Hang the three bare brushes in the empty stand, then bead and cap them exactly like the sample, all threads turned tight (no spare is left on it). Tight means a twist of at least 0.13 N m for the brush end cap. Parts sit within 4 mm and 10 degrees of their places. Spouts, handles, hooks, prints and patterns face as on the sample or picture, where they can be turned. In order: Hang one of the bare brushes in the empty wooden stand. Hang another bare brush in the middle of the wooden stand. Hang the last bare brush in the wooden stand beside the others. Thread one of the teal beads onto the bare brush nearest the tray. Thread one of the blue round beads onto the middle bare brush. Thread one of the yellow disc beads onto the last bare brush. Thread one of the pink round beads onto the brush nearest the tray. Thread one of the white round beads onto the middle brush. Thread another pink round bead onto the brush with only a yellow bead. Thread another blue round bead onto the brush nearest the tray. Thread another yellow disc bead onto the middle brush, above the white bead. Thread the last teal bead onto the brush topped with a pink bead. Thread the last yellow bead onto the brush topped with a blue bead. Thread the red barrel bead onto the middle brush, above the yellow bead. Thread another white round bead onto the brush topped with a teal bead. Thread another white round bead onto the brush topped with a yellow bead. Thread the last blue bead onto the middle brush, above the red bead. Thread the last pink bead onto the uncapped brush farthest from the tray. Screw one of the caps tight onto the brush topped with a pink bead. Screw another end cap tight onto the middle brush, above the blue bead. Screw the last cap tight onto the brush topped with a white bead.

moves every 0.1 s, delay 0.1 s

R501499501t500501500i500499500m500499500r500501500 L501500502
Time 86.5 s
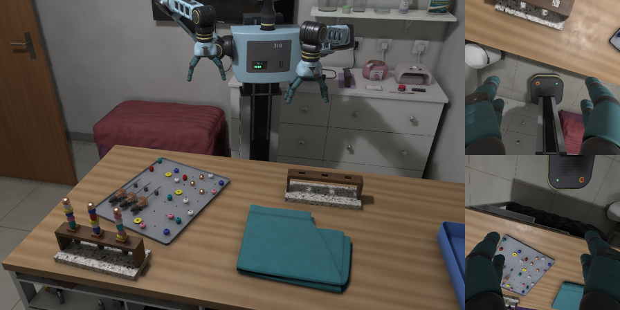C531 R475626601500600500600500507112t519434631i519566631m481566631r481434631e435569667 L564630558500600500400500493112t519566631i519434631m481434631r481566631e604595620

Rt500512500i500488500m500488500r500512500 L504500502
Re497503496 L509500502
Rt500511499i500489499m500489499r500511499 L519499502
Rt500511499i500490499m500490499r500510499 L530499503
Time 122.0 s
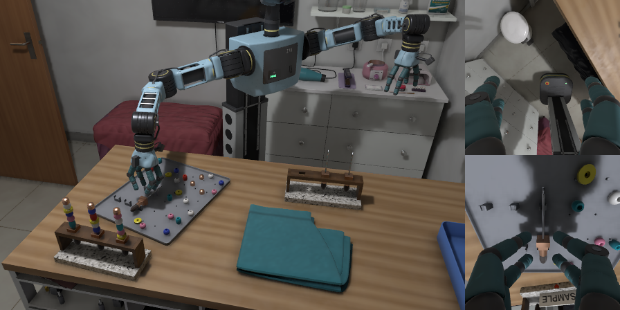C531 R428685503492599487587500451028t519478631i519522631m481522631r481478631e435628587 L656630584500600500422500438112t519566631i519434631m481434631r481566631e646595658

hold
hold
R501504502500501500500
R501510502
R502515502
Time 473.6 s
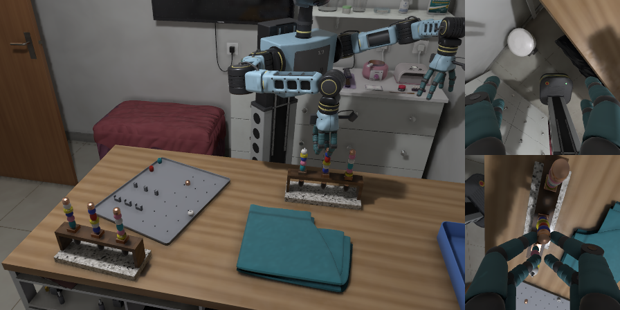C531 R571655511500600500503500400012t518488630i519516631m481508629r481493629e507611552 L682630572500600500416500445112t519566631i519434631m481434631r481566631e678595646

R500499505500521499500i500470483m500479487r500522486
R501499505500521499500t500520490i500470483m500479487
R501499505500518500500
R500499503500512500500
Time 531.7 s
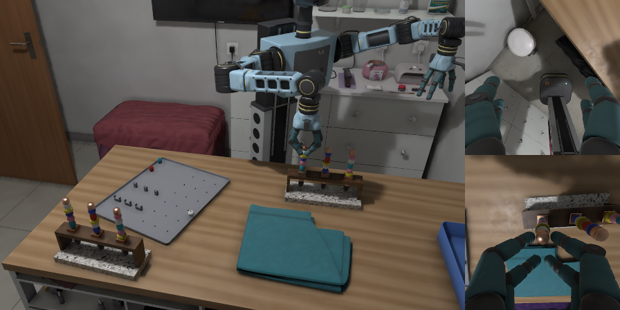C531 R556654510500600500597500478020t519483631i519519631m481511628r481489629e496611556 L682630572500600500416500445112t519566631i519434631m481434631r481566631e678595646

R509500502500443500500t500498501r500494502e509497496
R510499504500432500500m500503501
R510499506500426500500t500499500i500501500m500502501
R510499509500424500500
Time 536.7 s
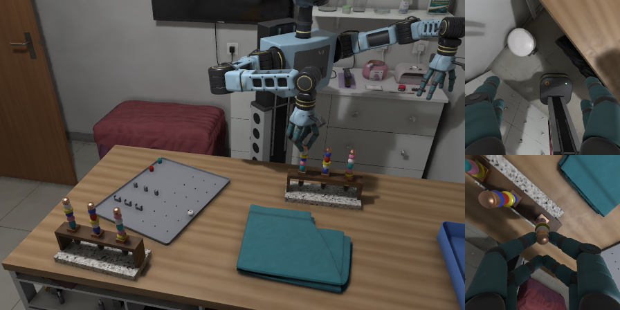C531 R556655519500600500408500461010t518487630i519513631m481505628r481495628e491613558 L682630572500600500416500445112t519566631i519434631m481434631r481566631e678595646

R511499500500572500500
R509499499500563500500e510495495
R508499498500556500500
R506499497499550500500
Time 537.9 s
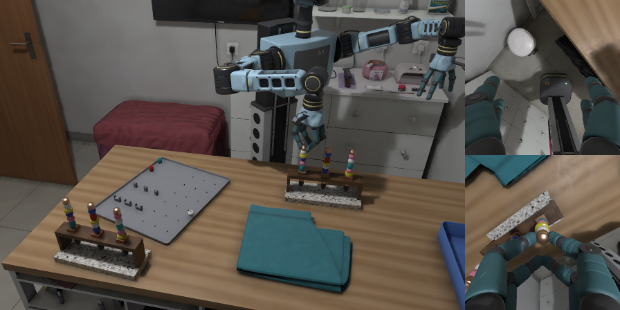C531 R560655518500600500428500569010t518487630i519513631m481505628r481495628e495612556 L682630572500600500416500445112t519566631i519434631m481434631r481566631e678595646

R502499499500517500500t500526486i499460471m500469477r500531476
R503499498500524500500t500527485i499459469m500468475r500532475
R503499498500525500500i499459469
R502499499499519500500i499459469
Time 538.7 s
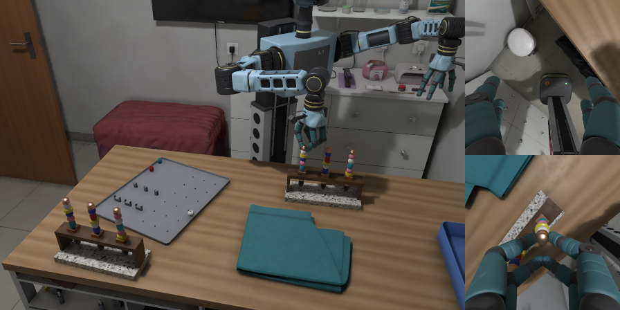C531 R561655517500600500450500587010t517487630i519513631m481505627r481495628e496612556 L682630572500600500416500445112t519566631i519434631m481434631r481566631e678595646

hold
Rt501513494i499479488m500482489r500518489
Rt500491504i500512505m500505502r500495502
Rt500484504i500520506m500515503r500485503
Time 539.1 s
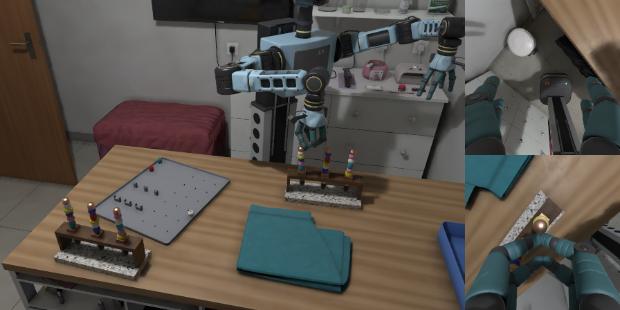C531 R561655517500600500451500587000t518494627i519502626m481505628r481495628e496612556 L682630572500600500416500445112t519566631i519434631m481434631r481566631e678595646

Ri500518505m500515503r500485503
Ri500512502m500512502r500488502
hold
Rm500503500r500497500
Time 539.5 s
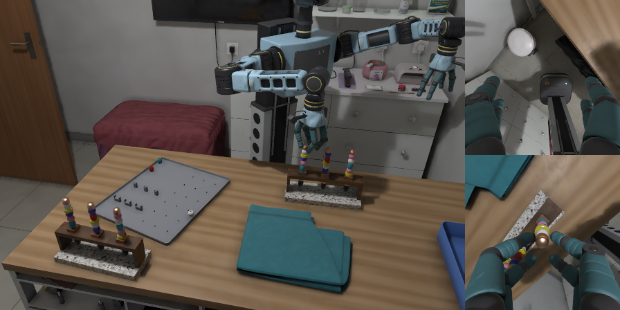C531 R561655517500600500451500587024t518479631i519520631m481518631r481482631e496612556 L682630572500600500416500445112t519566631i519434631m481434631r481566631e678595646

Rm500502500r500498500
hold
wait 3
R500495501
R500488501
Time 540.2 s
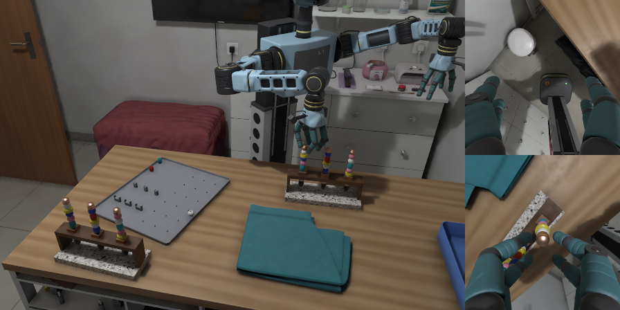C531 R561655517500600500451500587027t518479631i519522631m481522631r481478631e496612556 L682630572500600500416500445112t519566631i519434631m481434631r481566631e678595646

R501478508
R502471519
R504467534e496488504
R506467548
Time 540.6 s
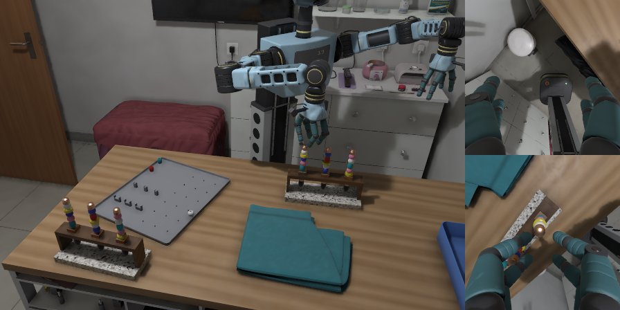C531 R562648519500600500451500587027t518479631i519522631m481522631r481478631e497611556 L682630572500600500416500445112t519566631i519434631m481434631r481566631e678595646

R507469558
R508471563
R507475558
R505481547
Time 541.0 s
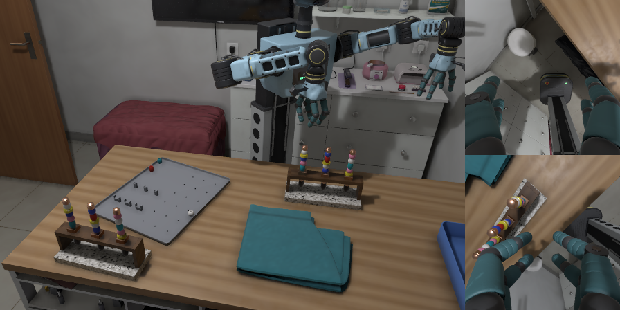C531 R564638538500600499451501587027t518479631i519522631m481522631r481478631e494607558 L682630572500600500416500445112t519566631i519434631m481434631r481566631e678595646

R503487532
R502493518
hold
hold
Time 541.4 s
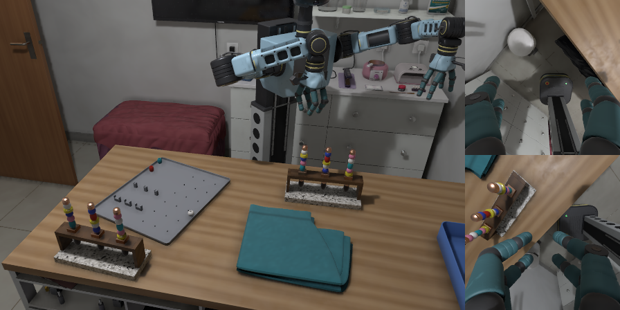C531 R565635546500600499451500587027t518479631i519522631m481522631r481478631e494606558 L682630572500600500416500445112t519566631i519434631m481434631r481566631e678595646

hold
hold
hold
hold
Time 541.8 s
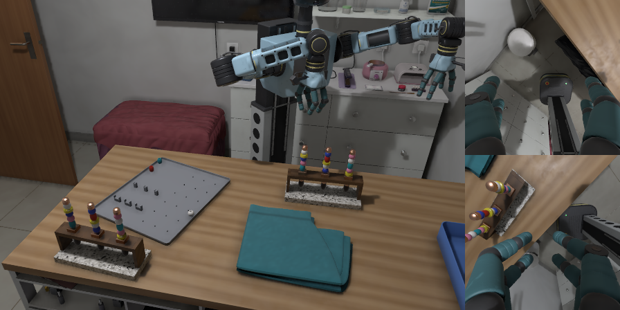C531 R565635546500600500451500587027t518479631i519522631m481522631r481478631e494606558 L682630572500600500416500445112t519566631i519434631m481434631r481566631e678595646

hold
hold
hold
hold
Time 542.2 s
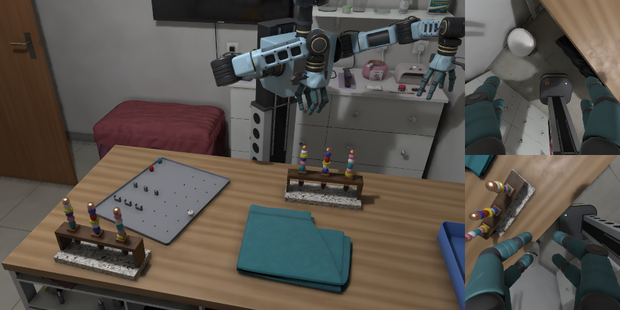C531 R565635546500600500451500587027t518479631i519522631m481522631r481478631e494606558 L682630572500600500416500445112t519566631i519434631m481434631r481566631e678595646

done
